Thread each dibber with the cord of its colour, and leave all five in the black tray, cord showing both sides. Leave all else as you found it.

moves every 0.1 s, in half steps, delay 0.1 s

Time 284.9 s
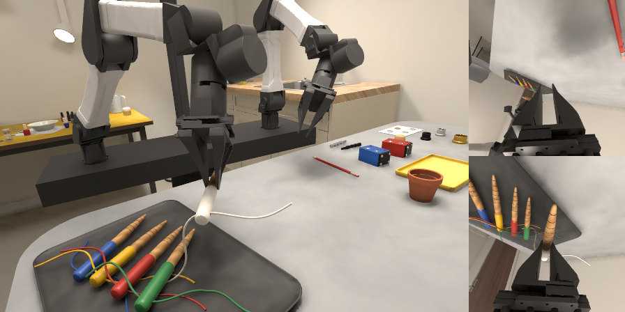C520 R484550343493588452598499482015 L539548417455570444589536473020

R482500480497524499500
R489500488
R494500494498506501500
hold
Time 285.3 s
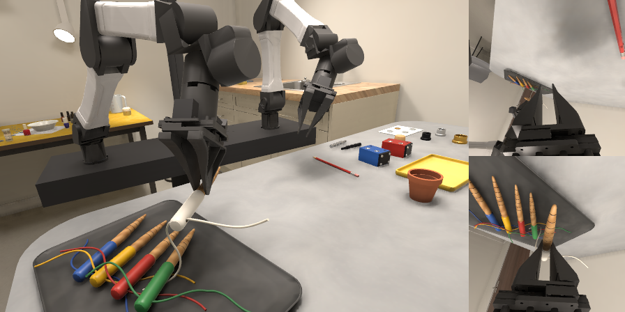C520 R481549340487587453594497467015 L539548417455570444589536473020

hold
hold
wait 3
R494518490
R492536482
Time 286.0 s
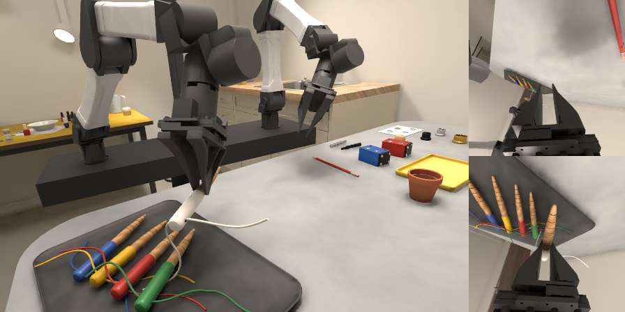C520 R481549340486587453594497467015 L539548417455570444589536473020

R492560470
R491574461
R489578453498500501500
R487574450
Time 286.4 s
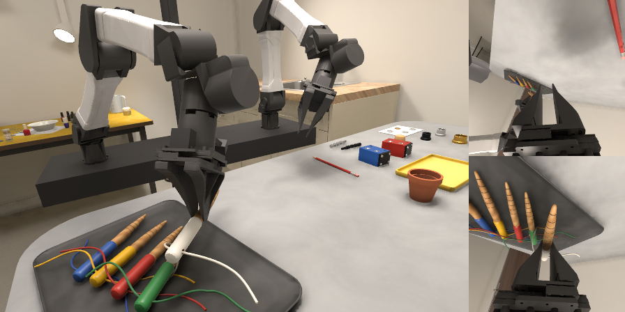C520 R479560334485587453594497466015 L539548417455570444589536473020

R488564451
R489556460
R492544474
R496532486
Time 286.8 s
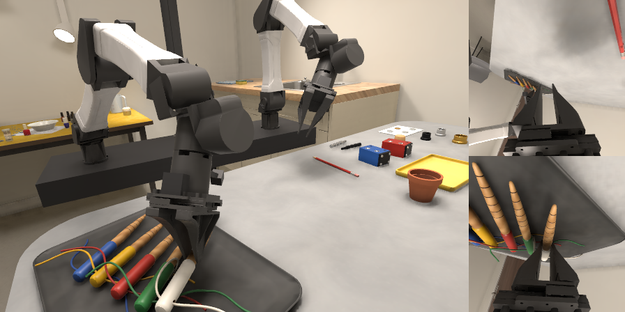C520 R477572326485587452594498466015 L539548417455570444589536473020

R499524494
R501518497
hold
hold
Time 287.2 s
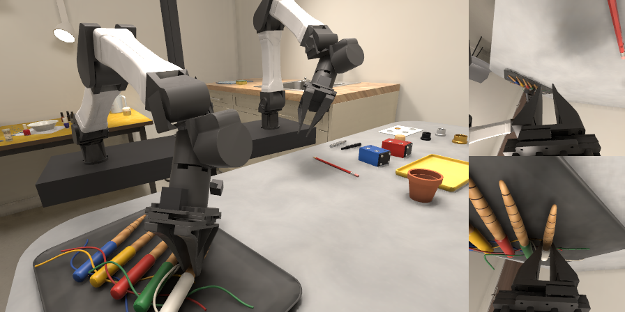C520 R476575324485586452594497466015 L539548417455570444589536473020

hold
hold
hold
R501506502502498499512
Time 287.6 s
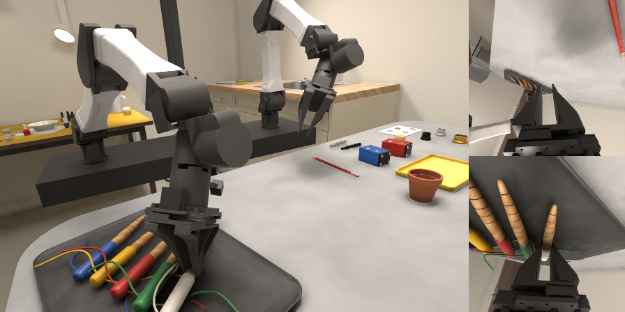C520 R476575324485586452594497466015 L539548417455570444589536473020

hold
hold
hold
hold
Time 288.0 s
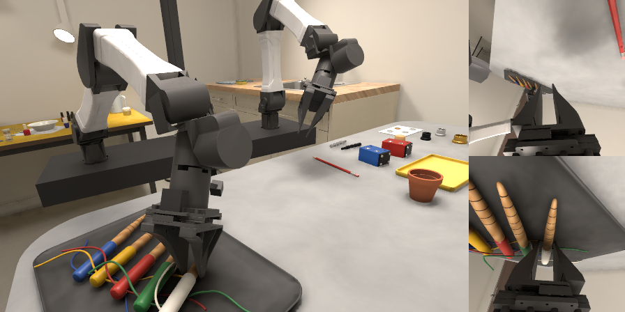C520 R476575324485587452594497466027 L539548417455570444589536473020

hold
hold
hold
R501494502
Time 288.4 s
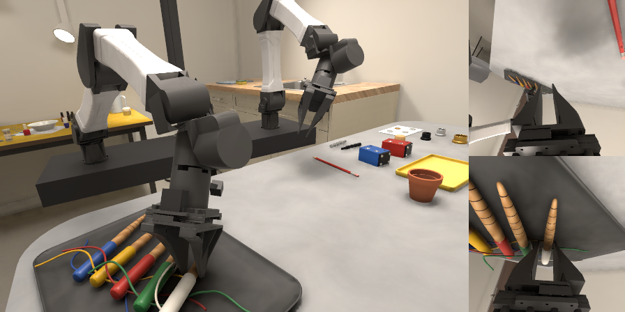C520 R476575324485587452594497466027 L539548417455570444589536473020

R499482503
R497462506
R491444512
R478432526
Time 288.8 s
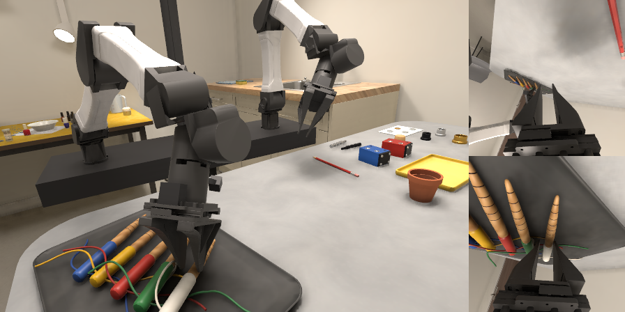C520 R476571325485587452594497466027 L539548417455570444589536473020

R465430543
R454434556
R452442560
R460454551
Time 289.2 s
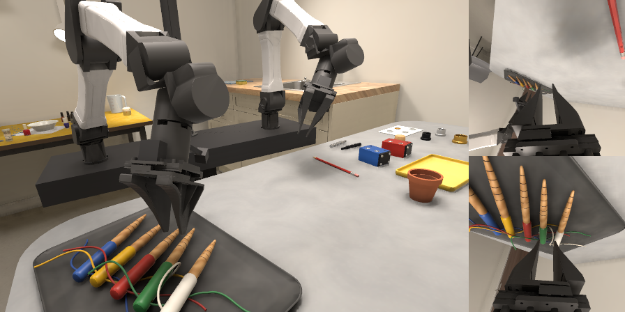C520 R469559333485587452594497466027 L539548417455570444589536473020

R470466536500500500500
R484482521
hold
R498496504
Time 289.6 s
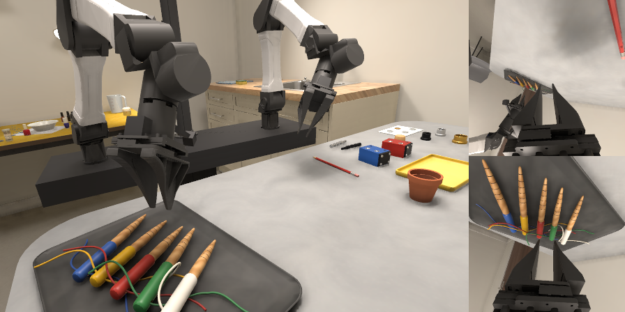C520 R464554339486587452594497467027 L539548417455570444589536473020

hold
hold
hold
hold
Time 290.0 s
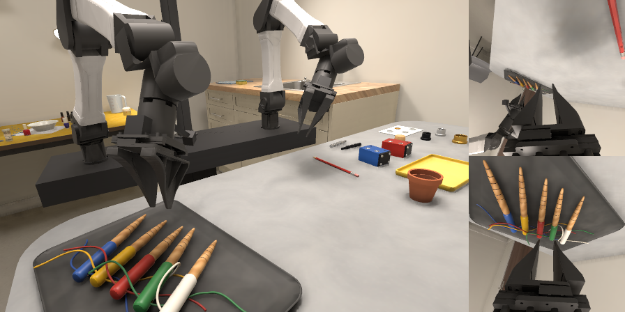C520 R464554339486587452594497467027 L539548417455570444589536473020

hold
hold
hold
hold
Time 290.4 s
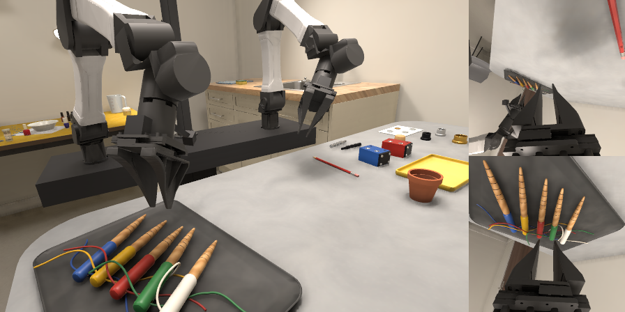C520 R464554339486587452594497467027 L539548417455570444589536473020

hold
hold
hold
hold
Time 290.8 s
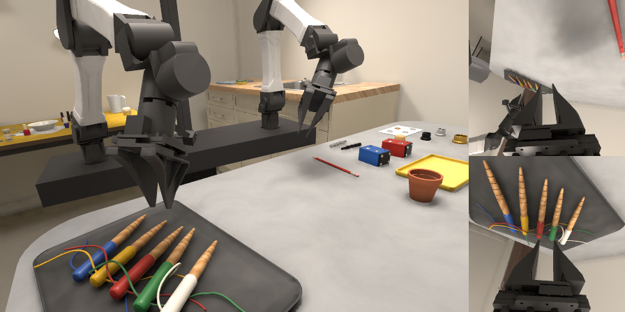C520 R464554339486587452594497467027 L539548417455570444589536473020

hold
hold
hold
hold
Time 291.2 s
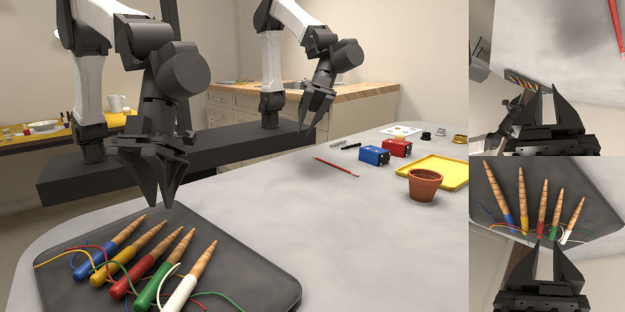C520 R464554339486587452594497467027 L539548417455570444589536473020

hold
hold
hold
hold
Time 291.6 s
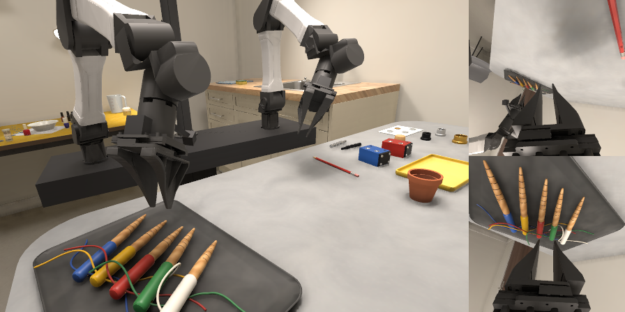C520 R464554339486587452594497467027 L539548417455570444589536473020

hold
hold
hold
hold
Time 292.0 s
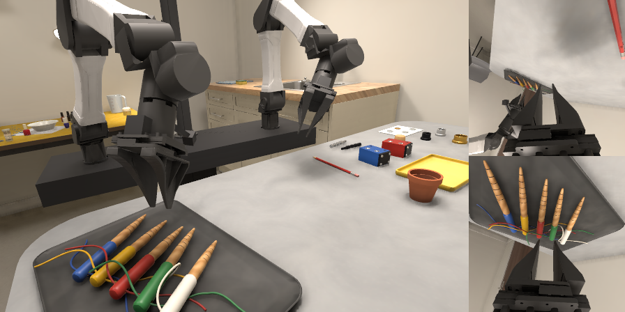C520 R464554339486587452594497467027 L539548417455570444589536473020

hold
hold
hold
hold
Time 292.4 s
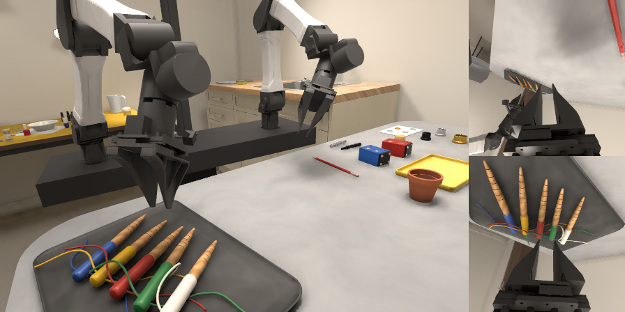C520 R464554339486587452594497467027 L539548417455570444589536473020

hold
hold
hold
hold
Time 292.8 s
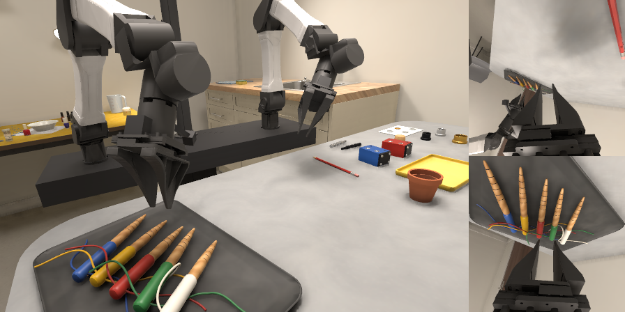C520 R464554339486587452594497467027 L539548417455570444589536473020

hold
hold
hold
hold
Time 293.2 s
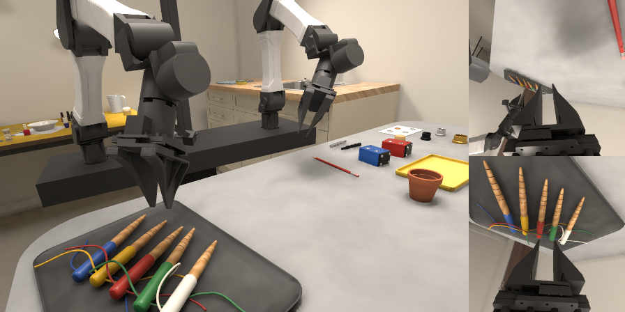C520 R464554339486587452594497467027 L539548417455570444589536473020

done
